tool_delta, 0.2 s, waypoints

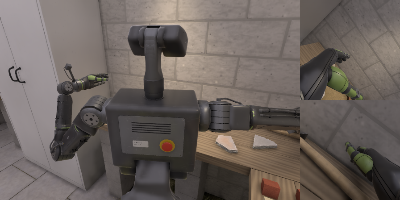R 779 581 850, 11 81 58, 23 -59 78, 0, tips 64 95 80, 23 80 105, 5 84 111, -13 78 106, -32 69 91. L -255 280 958, 97 1 23, 23 -6 -97, 96, tips 15 12 123, 21 -106 124, 4 -106 125, -13 -107 122, -28 -104 102. Base. Camera 603, -1 41 91, 100 2 0

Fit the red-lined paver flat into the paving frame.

R502525467500500500500t500500500i500500500m500500500r500500500l500500500 L500500500 B500500500
